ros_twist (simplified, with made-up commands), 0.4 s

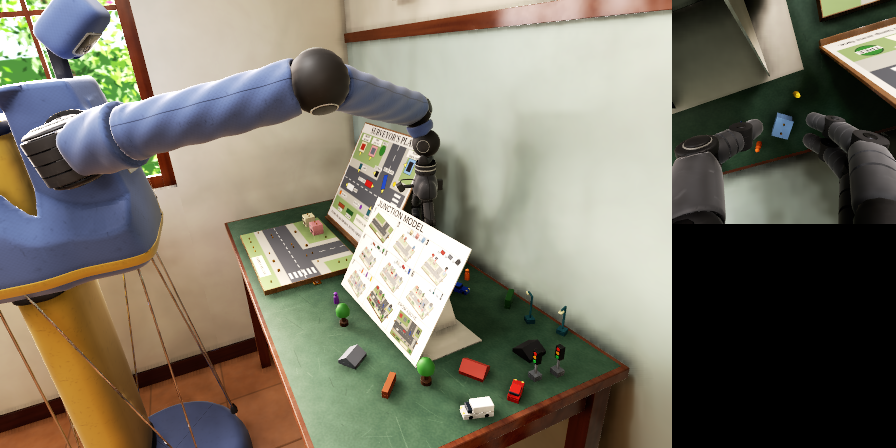R 937 -204 161, -1 4 -100, 27 96 4, 55, tips 0 -39 177, 15 38 178, -15 38 178. Base. Camera 383 -1256 702, 23 89 -39, 95 -29 -10

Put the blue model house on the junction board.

twist: {linear: {x: 0.096, y: -0.021, z: -0.147}, angular: {x: -0.07, y: 0.01, z: -0.47}}
gripper: {position: 0.055}
thumb: {thumb_x: 0.000, thumb_y: 0.000, thumb_z: 0.000}
index: {index_x: 0.000, index_y: 0.000, index_z: 0.000}
middle: {middle_x: 0.000, middle_y: 0.000, middle_z: 0.000}
cmd_vel: {linear: {x: 0.000, y: 0.000}, angular: {z: -0.002}}
